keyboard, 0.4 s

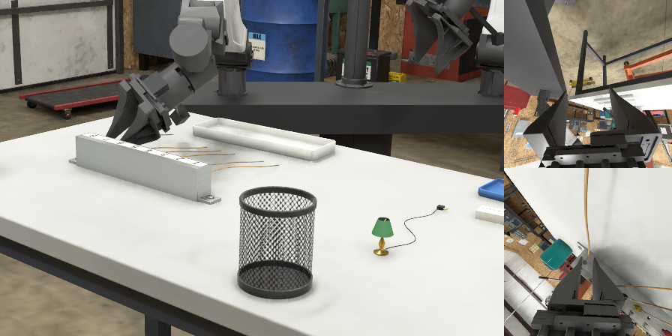R -207 362 1272, -76 54 -36, 65 58 -49, 20. L 359 280 1645, -61 78 -11, 33 13 -93, 75. Camera 389, 1 30 96, 100 -3 0

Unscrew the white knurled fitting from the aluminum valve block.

R> a5 r4 w2 k20 l26 x1
